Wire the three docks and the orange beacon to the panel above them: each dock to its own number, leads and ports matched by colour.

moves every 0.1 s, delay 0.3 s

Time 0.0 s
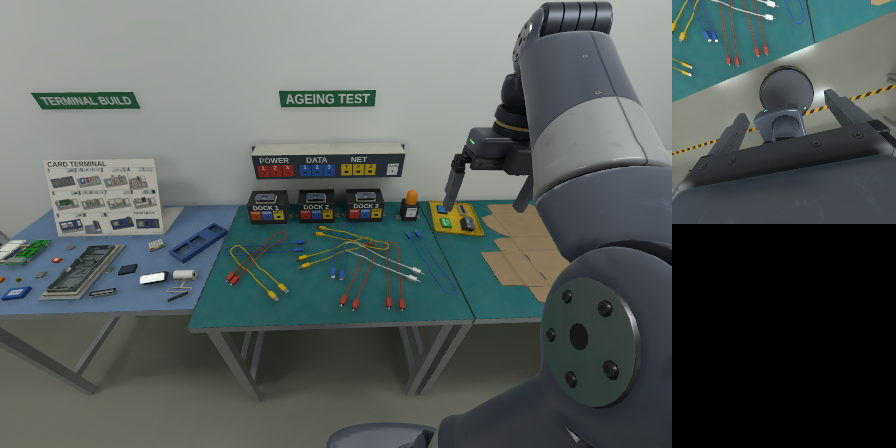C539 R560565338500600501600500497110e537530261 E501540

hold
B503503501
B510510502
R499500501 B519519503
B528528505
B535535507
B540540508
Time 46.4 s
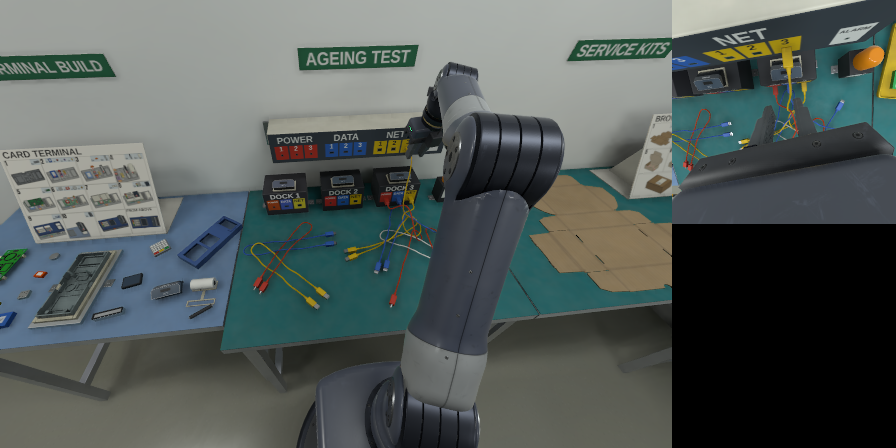C547 R552602412489593534595499532029e542540310 E494547

R486510473499469501500
R486509473499470500500
R486509473500470500500
R486510472500469500500
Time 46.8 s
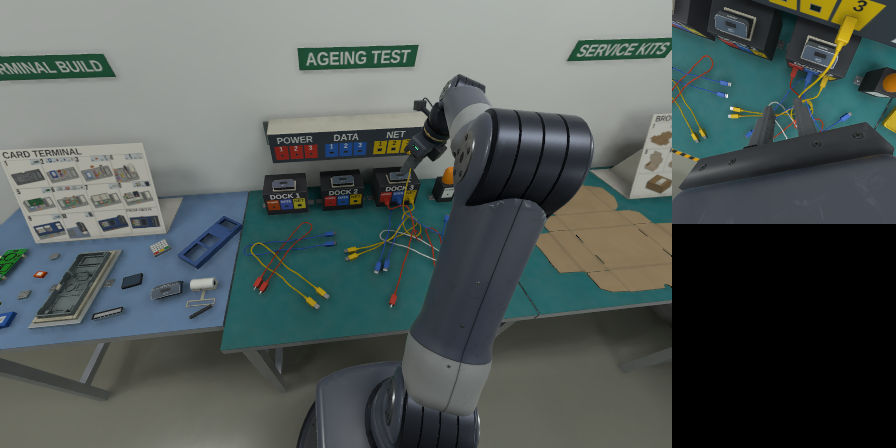C547 R546607400475593526571500570029e542537305 E494547

R486510473500469500500
R486510473500469500500
R487511473500469500500
R488513473499469500500
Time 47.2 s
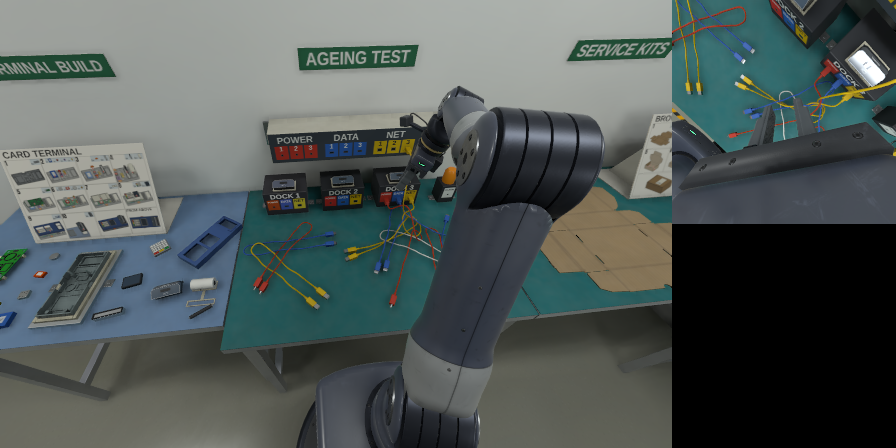C547 R540611389467594512533500594029e542536302 E494547

R488514474499469500500
R489516475500469500500
R490518475500470500500
R490521476500470500500
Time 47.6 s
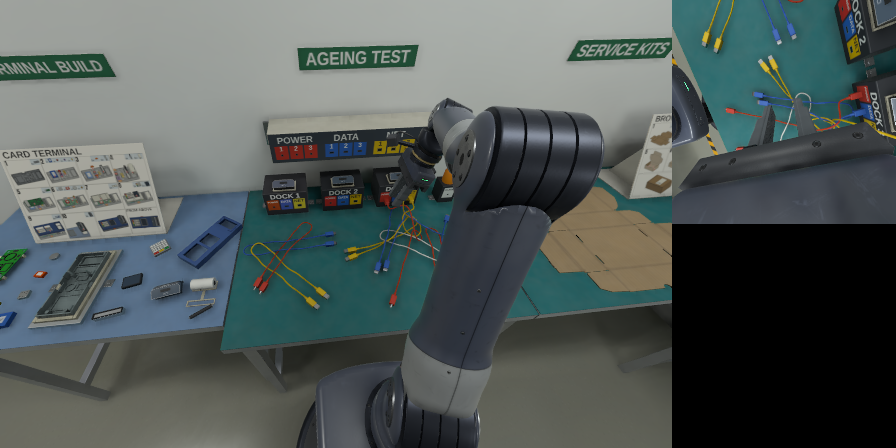C547 R535616377466594496488500599029e540536301 E494547

R492526478500469500500
R495534482500470500500
R498544485500471500500
R500549488500474500500
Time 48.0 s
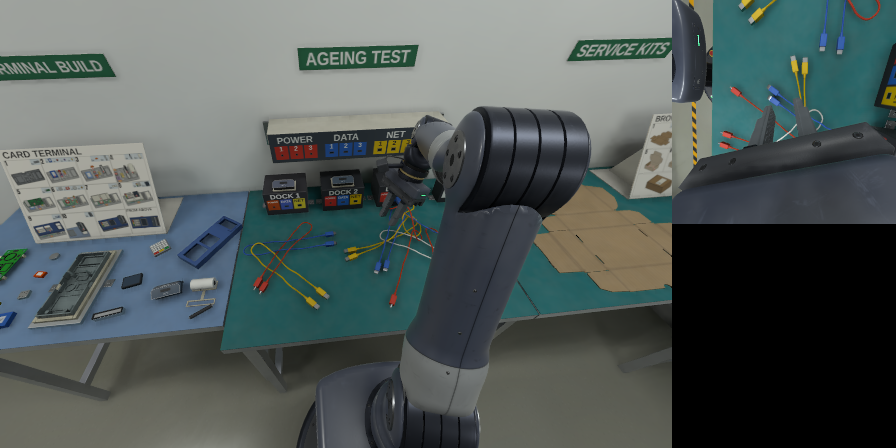C547 R530625367471594481445500583029e537536302 E494547

R501547492500481500500
R501536495500489500500
R501523498501495500500
R501511499
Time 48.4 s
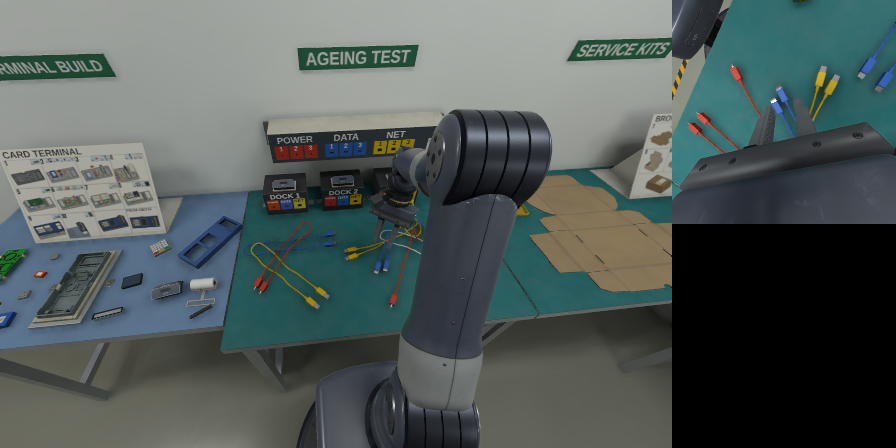C547 R529643360482594470415500552029e535539309 E494547

R500505499
R500502499
hold
hold
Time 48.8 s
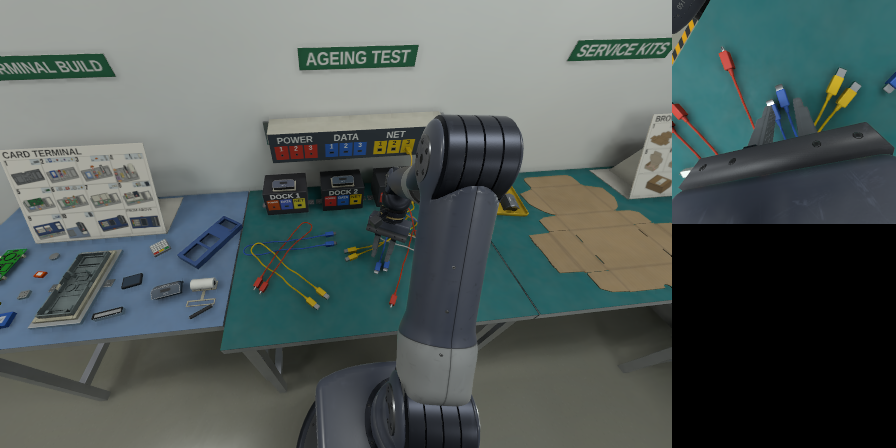C547 R529654359486594469410500543029e535543315 E494547

hold
R498501495500499500500
R496503489500497501500
R494507482500496501500
R493511480500496500500
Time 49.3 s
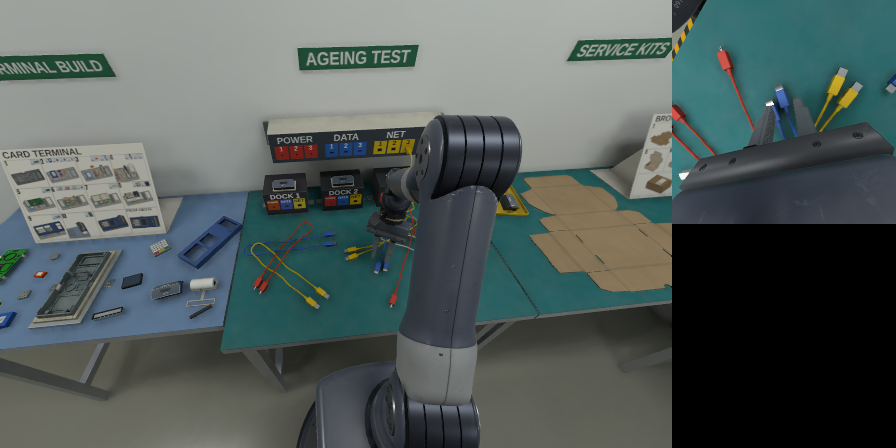C547 R529655359486594469410500543029e535543315 E494547

R495514488
R499513499
R503508507
R506503511
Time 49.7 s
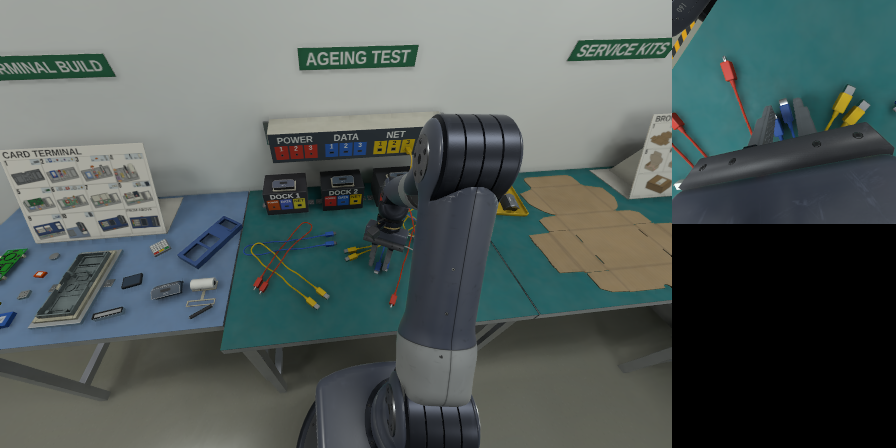C547 R526658353487594468408500539029e534542314 E494547

R506502511
R504503509500500500471
R502502505
R502500501
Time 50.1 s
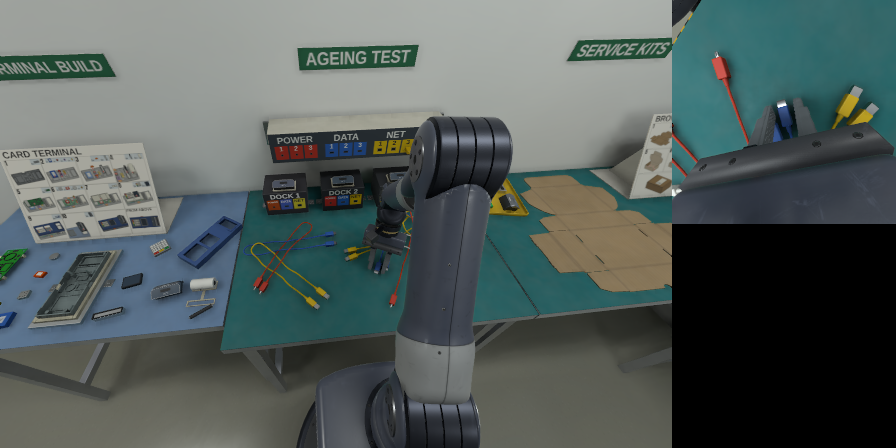C547 R527662355487594468408500538029e534545317 E494547

hold
hold
hold
hold
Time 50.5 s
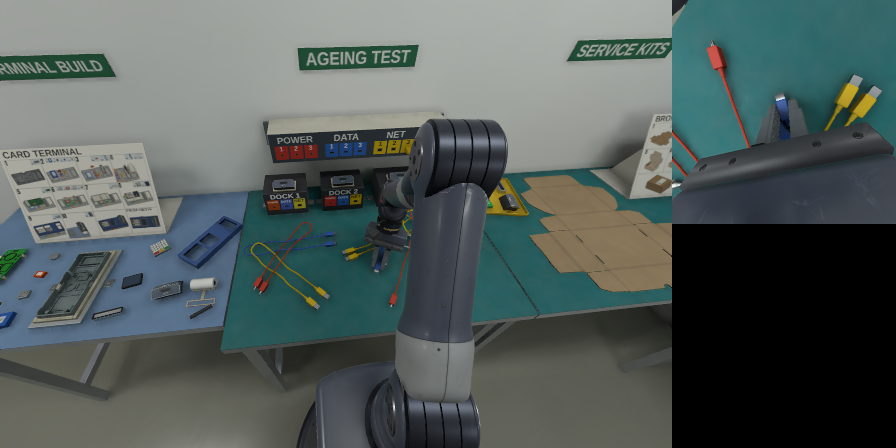C547 R528663357487594468408500538015e535546319 E494547

hold
R500494500
R500489500
R496490500500505500500
R492495501500511501500
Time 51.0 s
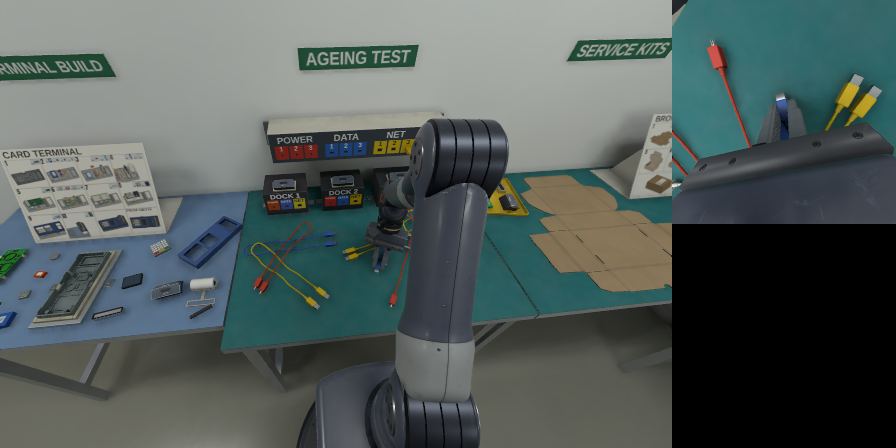C547 R528662357487594468408500538014e535546319 E494547

R488502502500519501500
R485505503499526500500
R484501504499529500500
R485495505500529501500
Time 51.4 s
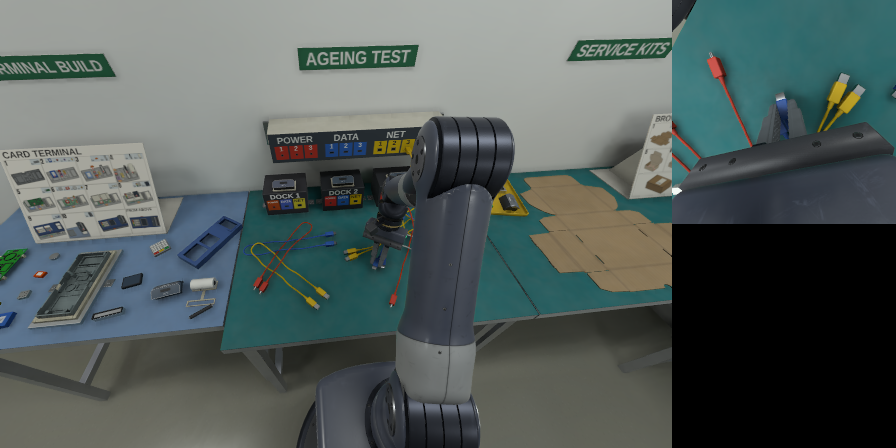C547 R526659358483594470412499548014e534544317 E494547

R486491505500530501500
R487489505499529501500
R487488506499529501500
R488489507500529500500
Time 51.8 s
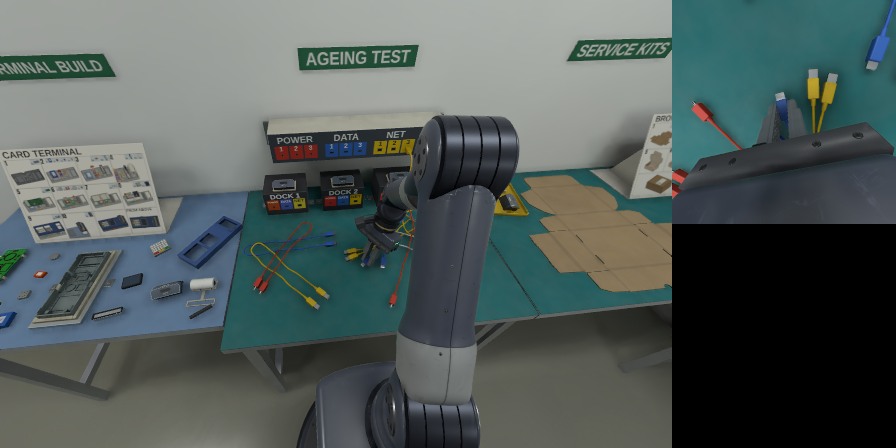C547 R519659360471593479441500580014e535543315 E494547

R489491509500529500500
R490492511500529501500
R491493514500530501500
R492494516500530501500
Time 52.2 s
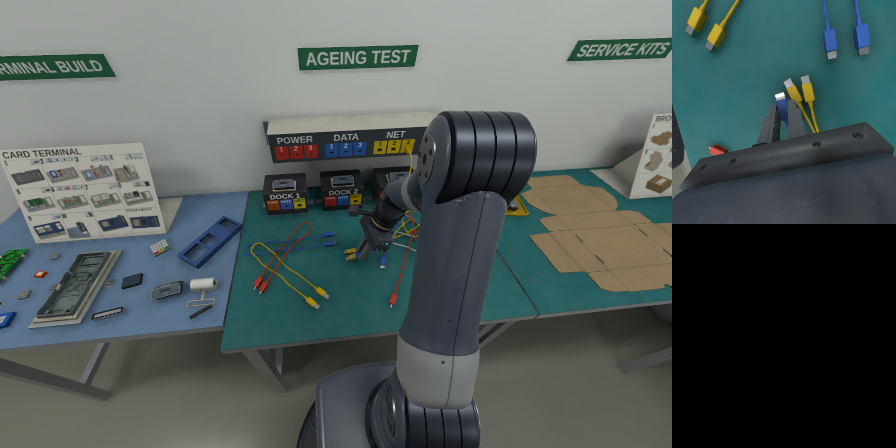C547 R514655363464593493481500598014e534540310 E494547

R493495518500529501500
R494496519501529500500
R494497521501529500500
R496499522501529501500
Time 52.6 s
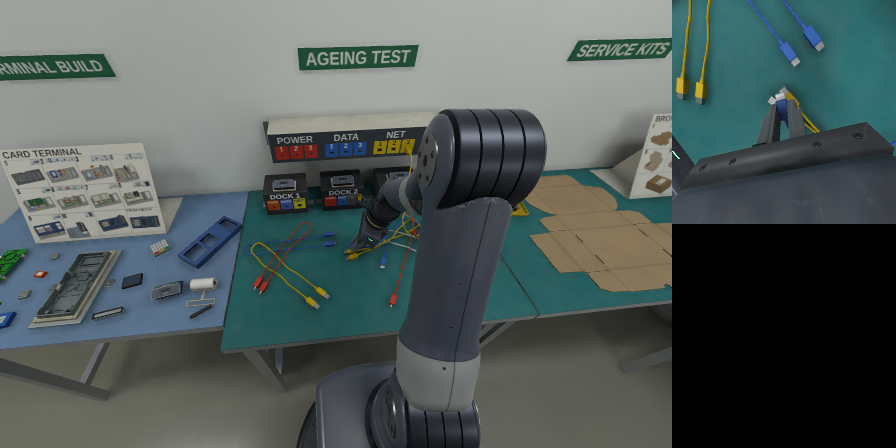C547 R510652369463592509525501597014e533537306 E494547

R497500524500529501500
R497500525500530500500
R497500526501530500500
R498501525501530500500
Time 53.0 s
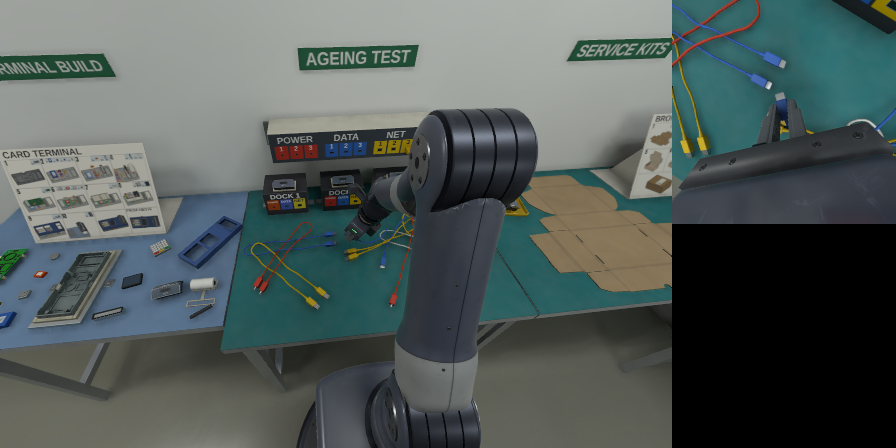C547 R507651378469592525563501577014e530537305 E494547

R498501526501530500500
R497501527501529500500
R497502531501524500500
R497503533501518500500
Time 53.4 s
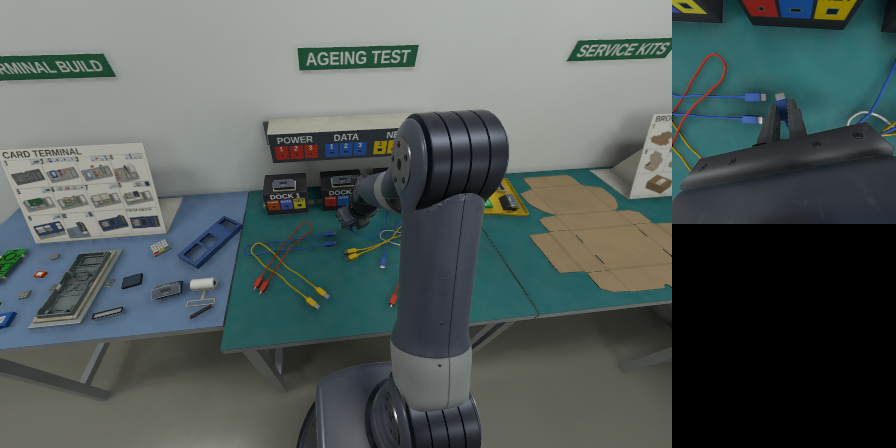C547 R506652390483592536590500543014e526539309 E494547

R498503526501510501500
R499502515
R501500507500501500500
R501500503
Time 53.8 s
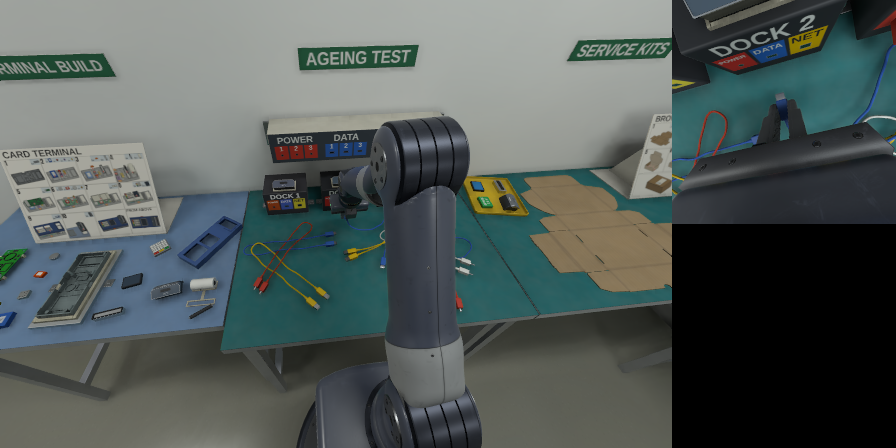C547 R504653403495591541599500512014e522544316 E494547

R500500501
hold
hold
hold
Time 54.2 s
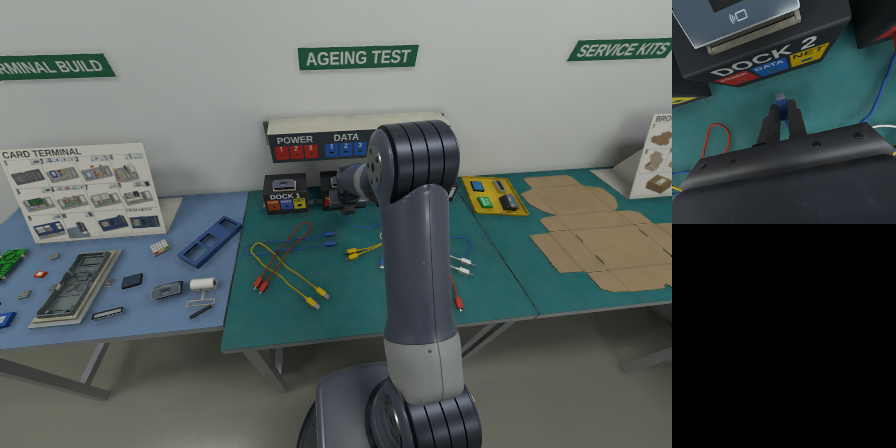C547 R504654406495591541599500511014e521547319 E494547

hold
R500499506501500500500
R499500512
R499501515
R499500514
R499499511501500501500
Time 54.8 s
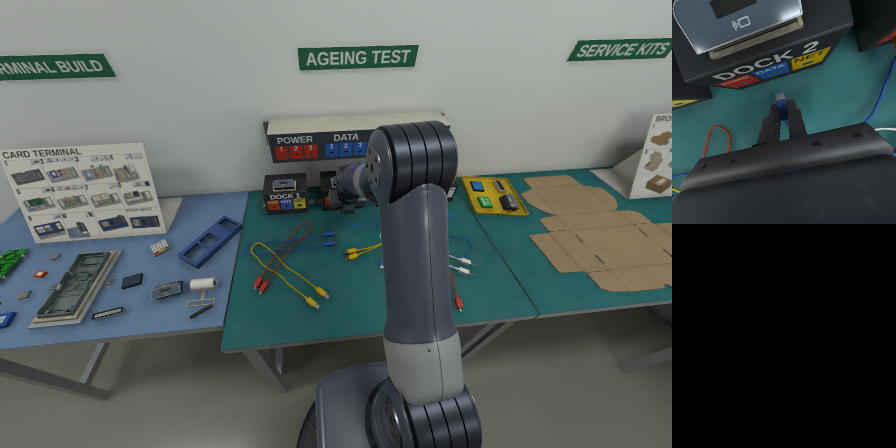C547 R504654408495591541599500511014e521547320 E494547

R500499509
R500499510
R499501512
R499501516
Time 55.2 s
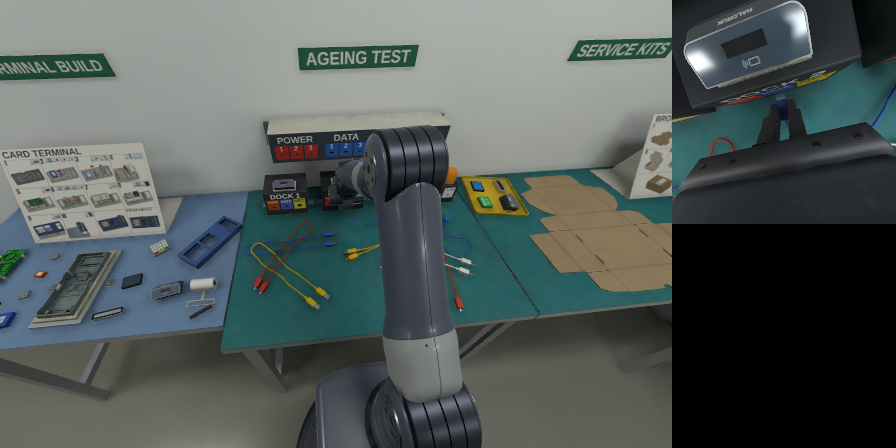C547 R503654414495591542599501511014e520551323 E494547

R498501519
R499501518
R499501516
R499501509
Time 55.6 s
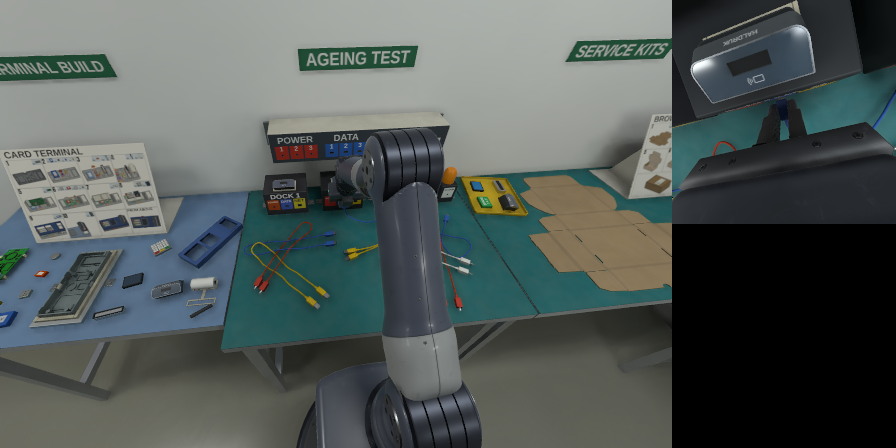C547 R503654417495592539599501511014e520553327 E494547

R500501503
R500501501
hold
hold
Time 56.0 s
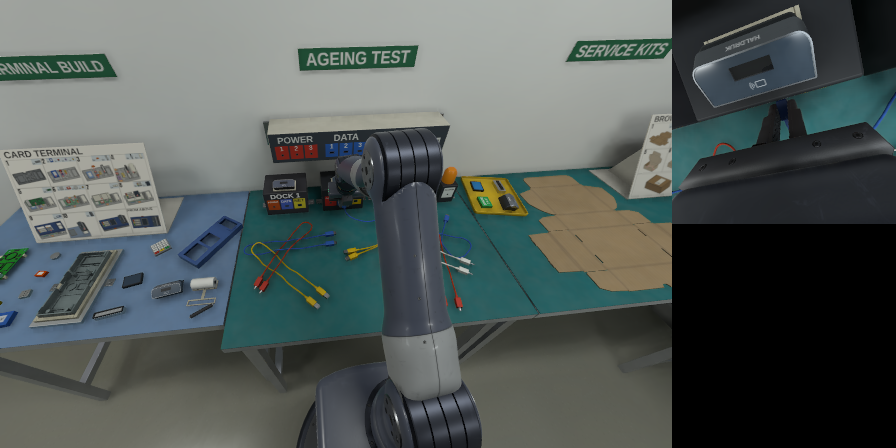C547 R503654417495592540599500511014e520553327 E494547

R500500502501500500510
R500500502501500500505
hold
hold
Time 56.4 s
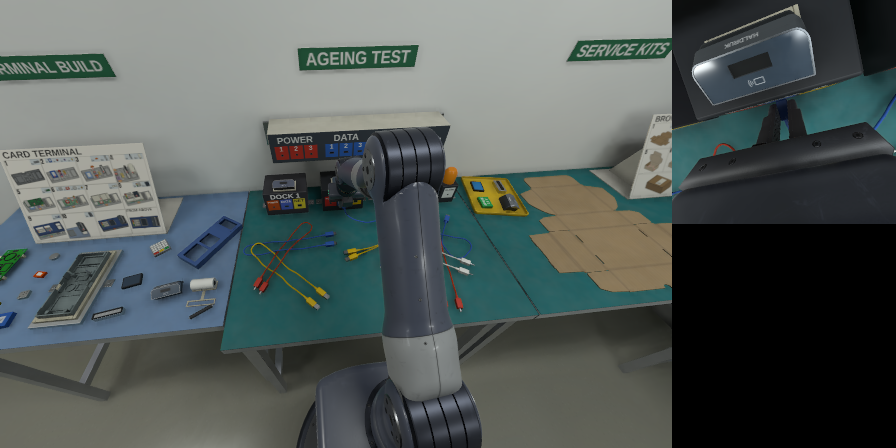C547 R503654417495591541599501511014e520552325 E494547

R501498498500500500511
R502493494
R502487488
R503481476
